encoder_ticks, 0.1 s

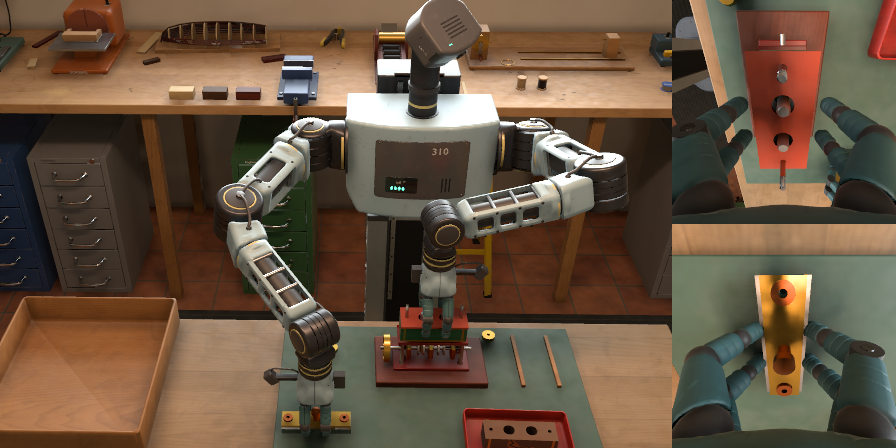R joints 88 33 -102 71 -87 78 36, 571 -208 887, 0 0 -100, -100 -1 0, 35, tips 19 -25 130, 19 25 130, -19 25 130, -19 -25 130. L joints 108 20 -102 102 -75 82 79, 414 15 1002, 1 1 -100, 100 0 1, 66, tips 19 41 131, 19 -41 131, -19 -41 131, -19 41 131. Torso joints 697. Base. Camera 1526 -147 2026, -81 -2 -59, -2 100 0
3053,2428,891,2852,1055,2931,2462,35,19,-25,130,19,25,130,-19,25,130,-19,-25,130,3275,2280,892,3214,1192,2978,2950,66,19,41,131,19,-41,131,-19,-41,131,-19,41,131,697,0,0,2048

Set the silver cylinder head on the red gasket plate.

3064,2435,894,2865,1057,2942,2468,20,19,1,119,19,-17,107,-19,-17,108,-19,16,108,3284,2280,901,3212,1202,2988,2949,66,19,42,131,19,-42,131,-19,-42,131,-19,41,131,697,0,0,2048
